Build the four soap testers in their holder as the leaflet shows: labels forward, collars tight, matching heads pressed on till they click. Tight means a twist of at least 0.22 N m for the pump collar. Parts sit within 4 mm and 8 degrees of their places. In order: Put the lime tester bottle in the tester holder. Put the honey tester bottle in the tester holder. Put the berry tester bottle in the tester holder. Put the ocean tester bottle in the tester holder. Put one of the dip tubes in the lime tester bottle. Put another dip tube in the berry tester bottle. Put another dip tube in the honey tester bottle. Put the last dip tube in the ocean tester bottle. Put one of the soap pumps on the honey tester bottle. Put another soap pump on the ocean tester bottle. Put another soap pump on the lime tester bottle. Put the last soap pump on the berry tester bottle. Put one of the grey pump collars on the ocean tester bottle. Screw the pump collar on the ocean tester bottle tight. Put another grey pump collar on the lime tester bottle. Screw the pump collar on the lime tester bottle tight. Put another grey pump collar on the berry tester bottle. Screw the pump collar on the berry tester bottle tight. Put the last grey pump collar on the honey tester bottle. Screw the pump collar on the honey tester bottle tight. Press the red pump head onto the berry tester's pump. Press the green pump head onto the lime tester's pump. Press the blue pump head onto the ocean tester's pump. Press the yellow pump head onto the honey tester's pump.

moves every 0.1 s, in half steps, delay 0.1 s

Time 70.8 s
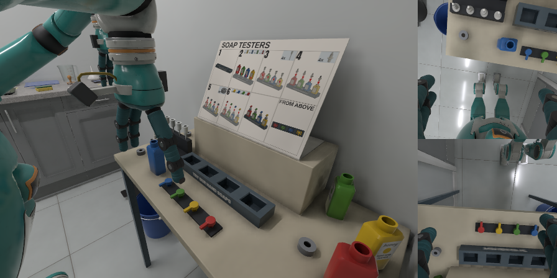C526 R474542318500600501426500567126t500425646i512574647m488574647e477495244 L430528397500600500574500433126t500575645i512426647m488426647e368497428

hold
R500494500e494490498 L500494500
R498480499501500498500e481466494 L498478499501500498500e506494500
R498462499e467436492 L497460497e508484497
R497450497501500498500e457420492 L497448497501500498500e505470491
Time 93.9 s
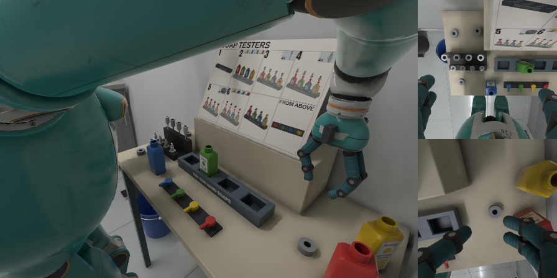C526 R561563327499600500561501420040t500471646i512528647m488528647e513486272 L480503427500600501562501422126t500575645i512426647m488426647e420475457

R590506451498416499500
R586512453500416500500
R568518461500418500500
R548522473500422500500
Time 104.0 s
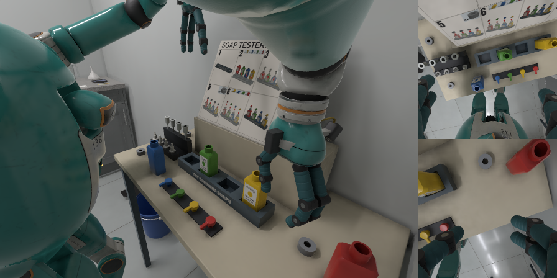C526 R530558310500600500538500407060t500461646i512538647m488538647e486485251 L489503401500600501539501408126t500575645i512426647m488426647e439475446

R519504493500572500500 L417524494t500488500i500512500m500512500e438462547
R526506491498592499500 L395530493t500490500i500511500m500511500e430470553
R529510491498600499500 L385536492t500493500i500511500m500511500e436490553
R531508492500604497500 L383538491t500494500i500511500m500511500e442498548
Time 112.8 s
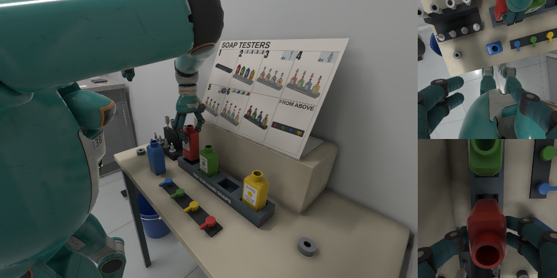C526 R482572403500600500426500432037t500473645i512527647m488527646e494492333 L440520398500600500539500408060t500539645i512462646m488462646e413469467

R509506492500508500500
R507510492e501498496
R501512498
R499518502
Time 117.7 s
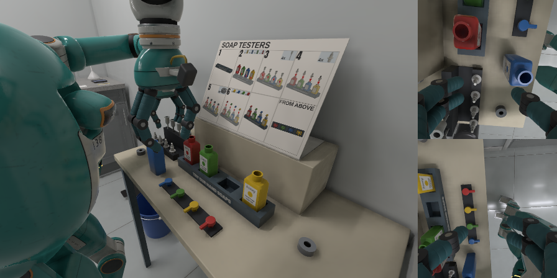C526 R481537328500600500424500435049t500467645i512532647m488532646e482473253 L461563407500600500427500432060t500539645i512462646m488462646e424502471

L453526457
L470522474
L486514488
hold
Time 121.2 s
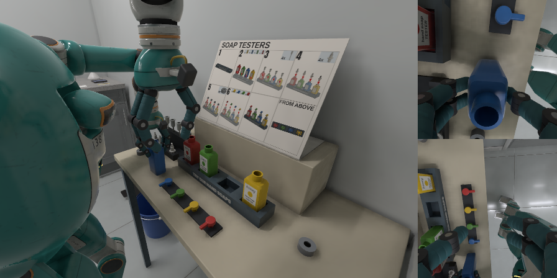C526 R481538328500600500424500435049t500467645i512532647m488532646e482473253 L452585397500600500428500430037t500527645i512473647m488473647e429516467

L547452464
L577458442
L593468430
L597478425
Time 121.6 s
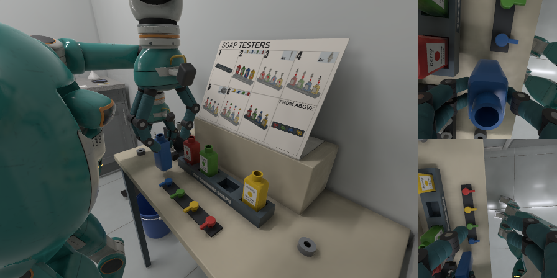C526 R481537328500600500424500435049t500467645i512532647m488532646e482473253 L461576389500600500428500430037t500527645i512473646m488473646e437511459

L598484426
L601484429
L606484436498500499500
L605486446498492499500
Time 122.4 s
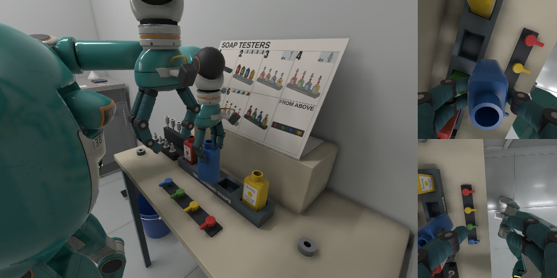C526 R481538328500600500424500435049t500467645i512532647m488532646e482473253 L500569365499600500454500411037t500527645i512473646m488473646e456509425

L521498497500396500500
L523498498500396500500
L524498500500396500500
L527498502500396500500
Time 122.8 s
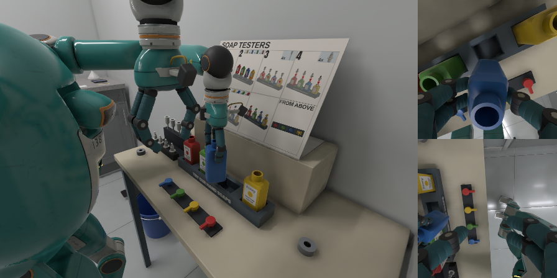C526 R481538328500600500424500435049t500467645i512532647m488532646e482473253 L505569364500600500531500405037t500527645i512473646m488473646e456508421

L530500502500400500500
L526504501500406500500
L520504501501414498500
L516504500501424498500
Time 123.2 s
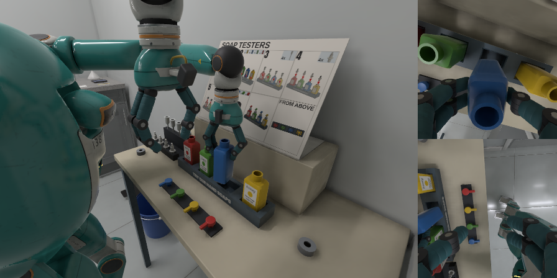C526 R481537328500600500424500435049t500467645i512532647m488532646e482473253 L511569365500600500588500452037t500527645i512473646m488473646e457508417

L513506501500432500500
L510508501500438500500
L507510501500440500500
L506510500500440500500
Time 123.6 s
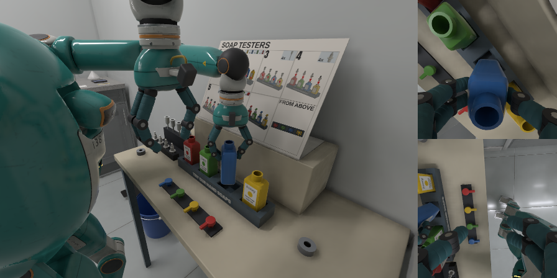C526 R481537328500600500424500435049t500467645i512532647m488532646e482473253 L514570365500600500600500498037t500527645i512473646m488473646e458509414

L504510501500440500500
L504510501500440500500
L503512500500444500500
L500510500500456500500
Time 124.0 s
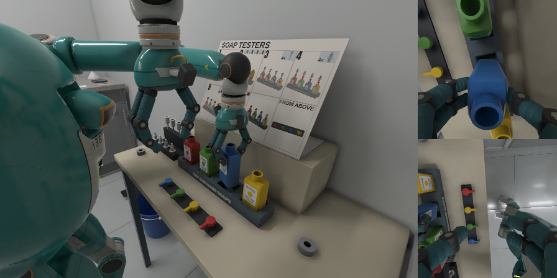C526 R481537328500600500424500435049t500467645i512532647m488532646e482473253 L515572365500600500588500548037t500527645i512473646m488473646e458510413

L500504500500476500500
L500500500500492500500
hold
hold
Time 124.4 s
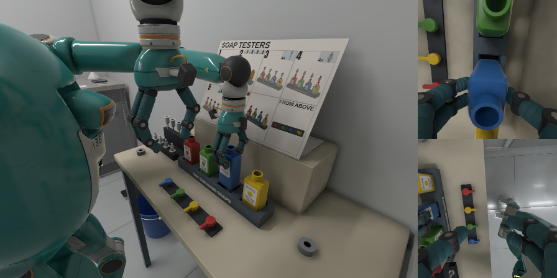C526 R481537328500600500424500435049t500467645i512532647m488532646e482473253 L515574365500600500576500566037t500527645i512473646m488473646e458510412

L499504504499498502500
L499508510499496502500
L499510510
L499512504
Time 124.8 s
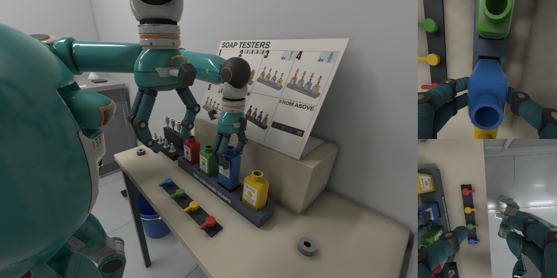C526 R481538328500600500424500435049t500467645i512532647m488532646e482473253 L515575366500600500574500567037t500527645i512473646m488473646e458511413

L500520500
L501528498
L500532500
L498530499
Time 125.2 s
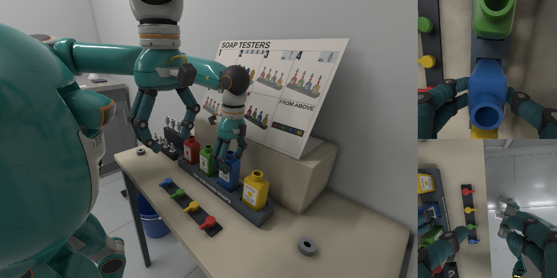C526 R481538328500600500424500435049t500467645i512532647m488532646e482473253 L515580366500600500574500567037t500527645i512473646m488473646e457513413

L500520500
L500510500
L500504500
hold
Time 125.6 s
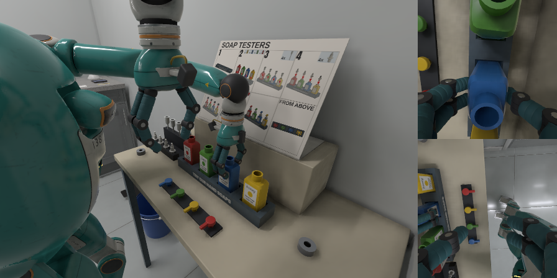C526 R481537328500600500424500435049t500467645i512532647m488532646e482473253 L515583366500600500574500567037t500527645i512473646m488473646e457516413

hold
Lt500487497i500510498m500510498
Lt500496499i500503499m500503499
L500500500500502500500t500501500i500499500m500499500
Lt500502500i500498500m500498500
L500500500500502500500t500503500i500497500m500497500
L500496500t500504500i500496500m500496500
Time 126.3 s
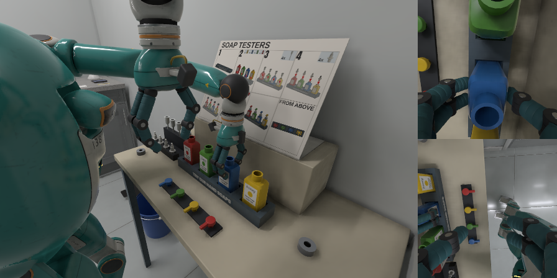C526 R481537328500600500424500435049t500467645i512532647m488532646e482473253 L515584366500600500575500566040t500529646i512472646m488472646e457516413

L500478500500498500500
L496456505t500503500
L479442521500498500500
L458440543i500499500
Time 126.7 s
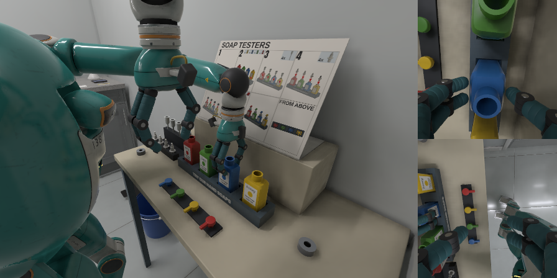C526 R481537328500600500424500435049t500467645i512532647m488532646e482473253 L515579367500600500575500566047t500533645i512468646m488468646e457513414

L438454565
L423472579500500500500
L415488585
L417494587
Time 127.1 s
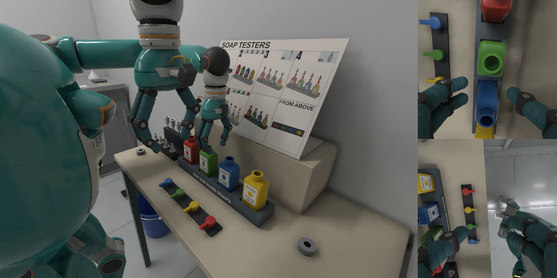C526 R481538328500600500424500435049t500467645i512532647m488532646e482473253 L502569380501600500574499567049t500533645i512468646m488468646e452507435

L421496591
L424496593500502503500
L428498599
L433498601
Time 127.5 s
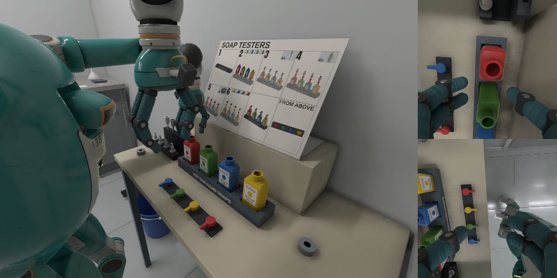C526 R481538328500600500424500435049t500467645i512532647m488532646e482473253 L484567399501600500575499566049t500533645i512468646m488468646e438505458

L441496605
L447496607
L450496610
L452498610
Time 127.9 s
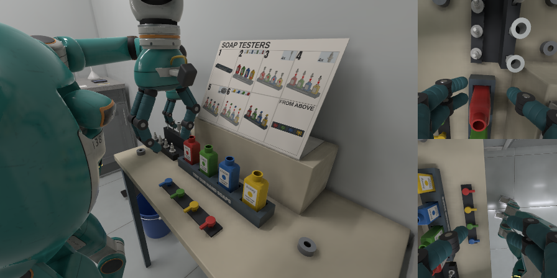C526 R481538328500600500424500435049t500467645i512532647m488532646e482473253 L472566419500600500575500566049t500533645i512468646m488468646e418503475

L455506607
L460514598
L472524571
L486528541
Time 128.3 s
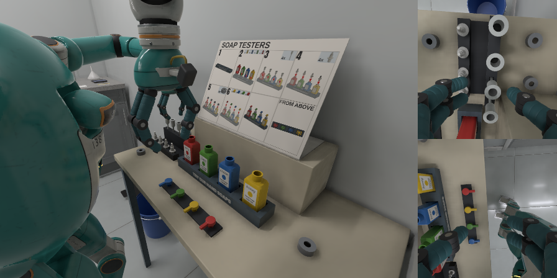C526 R481537328500600500424500435049t500467645i512532647m488532646e482473253 L461568446500600499575500566049t500533645i512468646m488468646e397502483

L493520518
L498506506501500498500
hold
hold
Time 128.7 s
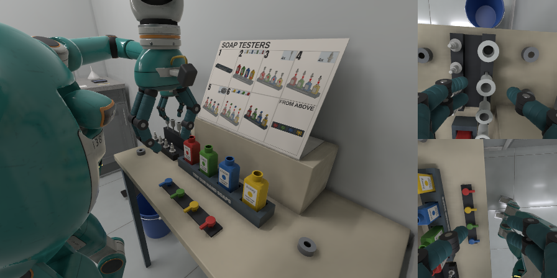C526 R481538328500600500424500435049t500467645i512532647m488532646e482473253 L459572451500600500575500566049t500533645i512468646m488468646e393502484

L501512498t500496500i500504500m500504500
L501522498t500495500i500505500m500505500
L501526498
L500522500t500496499
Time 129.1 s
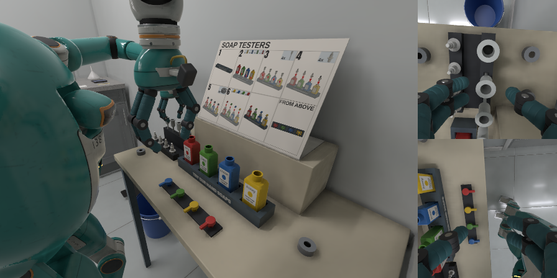C526 R481538328500600500424500435049t500467645i512532647m488532646e482473253 L459574451500600500575500566044t500531646i512470646m488470646e393504484

L500514500t500499500
L500504500
hold
hold
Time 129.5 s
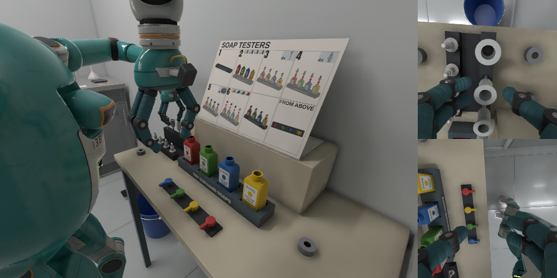C526 R481537328500600500424500435049t500467645i512532647m488532646e482473253 L459577451500600500575500566039t500528645i512472646m488473646e393505484

Lt500495500i500505500m500505500
hold
Lt500495500
Lt500495500i500505500m500505500
Lt500495500i500505500m500504500
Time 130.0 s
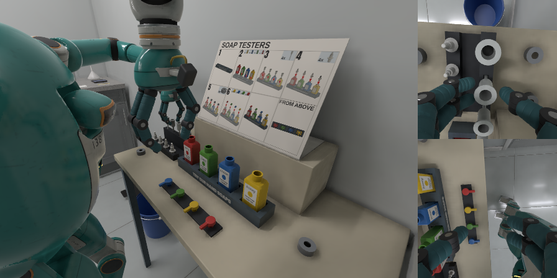C526 R481537328500600500424500435049t500467645i512532647m488532646e482473253 L459577451500600500575500566030t500524645i512476646m488477646e393505484

Lt500495500m500504500
Lt500495500i500505500m500505500
Lt500495500i500505500
Lt500495500m500504500
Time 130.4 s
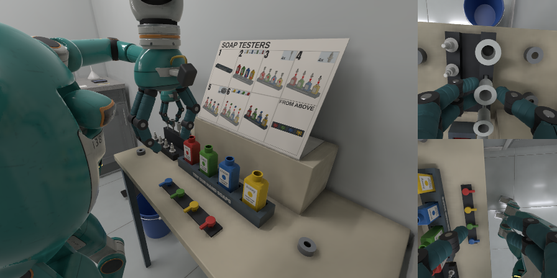C526 R481537328500600500424500435049t500467645i512532647m488532646e482473253 L459577451500600500575500566018t500518645i512482646m488482646e393505484

Lt500495500i500505500m500505500
Lt500501500i500499500
Lt500499500i500501500m500501500
Lt500495498i500503499m500502499
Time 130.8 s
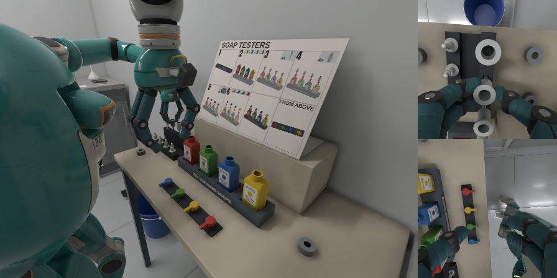C526 R481537328500600500424500435049t500467645i512532647m488532646e482473253 L459577451500600500575500566014t500516646i512484647m488485647e393505484

Lm500501499
L500488500
L500466500m500502499e498478499
L500440500t500497499
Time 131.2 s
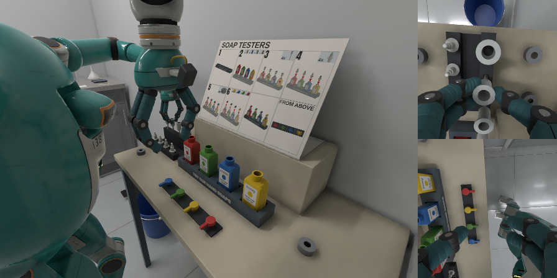C526 R481538328500600500424500435049t500467645i512532647m488532646e482473253 L459575451500600500575500566012t500514645i512484647m488485646e393505484

L500420500
L503406497
L507398492
L515400476
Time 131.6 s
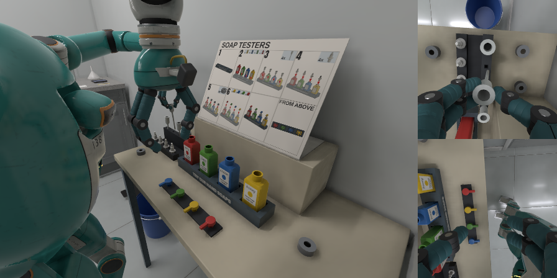C526 R481537328500600500424500435049t500467645i512532647m488532646e482473253 L459557451501600500575499566012t500514645i512484647m488485646e392497484

L527408454t500496499i500504499
L541428432m500503499
L554456414e591480465
L561478402e600486455
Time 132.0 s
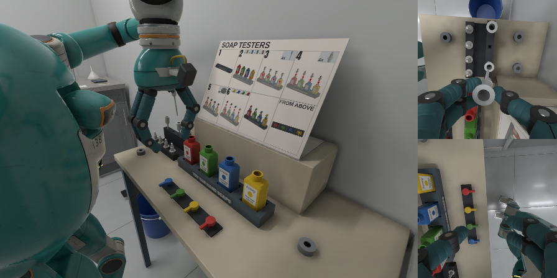C526 R481537328500600500424500435049t500467645i512532647m488532646e482473253 L466538439501600500575500566011t500513645i512484647m488485646e402491480

L564492399e601494448
L562498398500502500500e595496439
L562502398
L562498398498500499500
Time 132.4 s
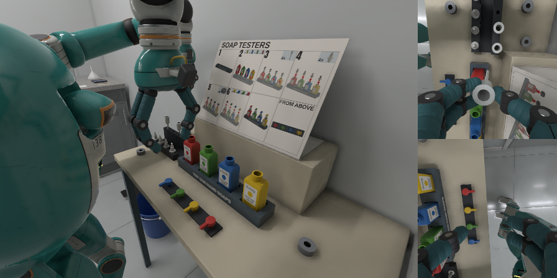C526 R481537328500600500424500435049t500467645i512532647m488532646e482473253 L480537417500600500576500566011t500513645i512485647m488485646e424489468

L561504399
L561508402
L560512404
L547520422
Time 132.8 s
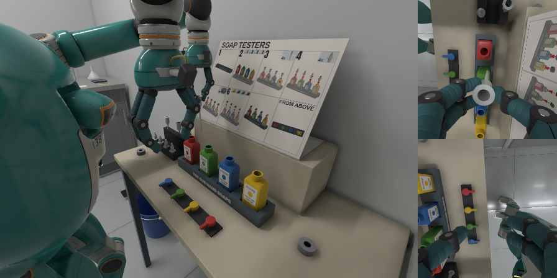C526 R481538328500600500424500435049t500467645i512532647m488532646e482473253 L494538395499600500575500566011t500513645i512485647m488485646e441489450

L530530450
L515526476
L504512493
hold
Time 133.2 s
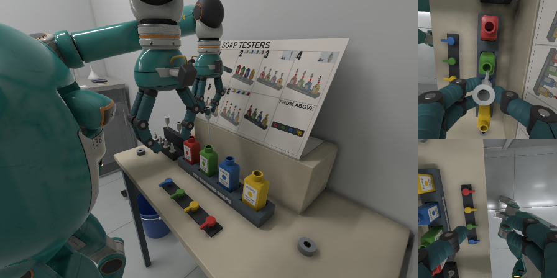C526 R481538328500600500424500435049t500467645i512532647m488532646e482473253 L500543385500600500575500566011t500513645i512485647m488485646e449491439

hold
hold
L504506501501500508500
L506510502502500515500
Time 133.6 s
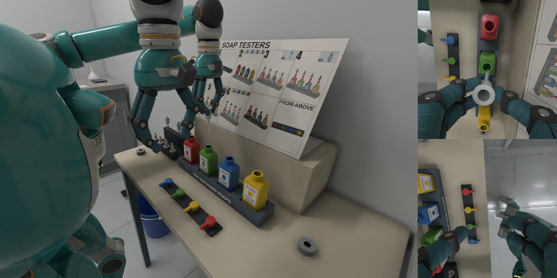C526 R481537328500600500424500435049t500467645i512532647m488532646e482473253 L500543385500600500575500566011t500513645i512485647m488485646e449491439

L504514501504500511500
L500518500
L499528502
L500538500
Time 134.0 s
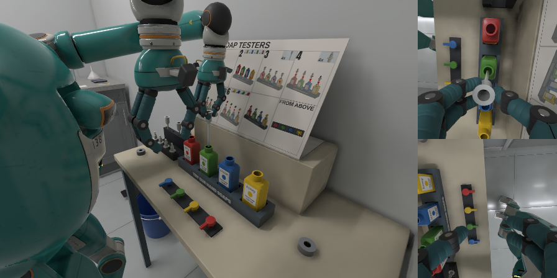C526 R481538328500600500424500435049t500467645i512532647m488532646e482473253 L500547385493600502575504566011t500513645i512485647m488485646e451493435

L501550498
L500560500
L500560500
L500552500
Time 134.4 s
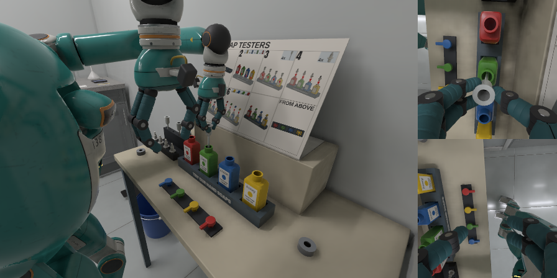C526 R481538328500600500424500435049t500467645i512532647m488532646e482473253 L500558385493600502575504566011t500513645i512485647m488485646e451499436

L500540500
L500528500
L500514500
L500504500
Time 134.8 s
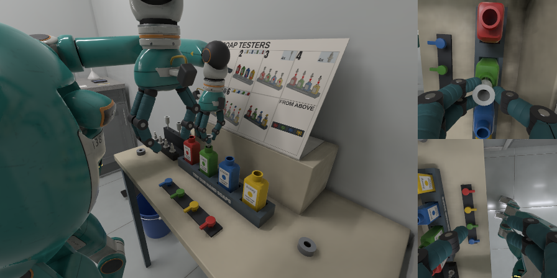C526 R481537328500600500424500435049t500467645i512532647m488532646e482473253 L500566385493600502575504566011t500513645i512485647m488485646e452504436

hold
hold
L500504500
L500510500
L500516500
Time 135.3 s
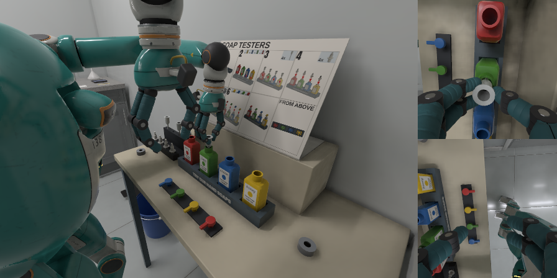C526 R481537328500600500424500435049t500467645i512532647m488532646e482473253 L500567385493600502575504566011t500513645i512485647m488485646e452504436

L500518500i500505498
L500514500
L500508500
hold
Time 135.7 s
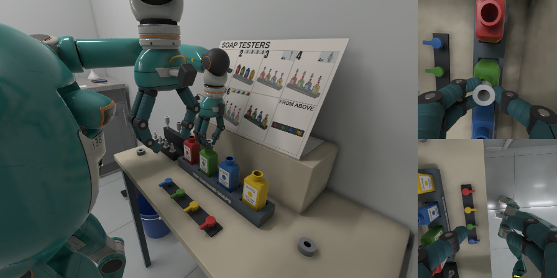C526 R481538328500600500424500435049t500467645i512532647m488532646e482473253 L500570385493600502575504566011t500513645i512485646m488486646e452506436

Lt500498499i500503499m500501500
hold
hold
Lt500498500i500502500
